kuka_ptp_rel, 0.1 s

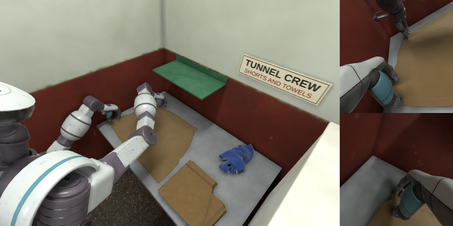R joints 84 0 -45 46 3 -80 69, 985 -25 22, 0 0 -100, 81 -59 0, 38, tips 22 29 153, 29 87 154, 6 88 154. L joints 42 17 -8 110 19 -86 5, 717 214 21, -1 0 -100, -99 17 1, 39, tips 21 -25 154, 30 -86 154, 6 -82 154. Torso joints 459. Base. Camera -3 -545 952, 69 29 -67, 39 -92 0

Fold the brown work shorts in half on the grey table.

R: PTP_REL {A1 -0.14, A2 0.01, A3 -0.03, A4 0.20, A5 -0.06, A6 -0.08, A7 0.08}
R: GRIP(30.8)
R: SET_thumb({thumb_x 0.0, thumb_y 1.2, thumb_z 0.0})
R: SET_index({index_x 0.0, index_y -1.0, index_z 0.0})
R: SET_middle({middle_x 0.0, middle_y -1.0, middle_z 0.0})
L: PTP_REL {A1 0.09, A2 -0.05, A3 -0.06, A4 -0.26, A5 -0.04, A6 0.16, A7 -0.04}
L: GRIP(29.7)
L: SET_thumb({thumb_x 0.0, thumb_y -1.7, thumb_z 0.1})
L: SET_index({index_x 0.0, index_y 1.3, index_z 0.0})
L: SET_middle({middle_x 0.0, middle_y 1.5, middle_z 0.0})
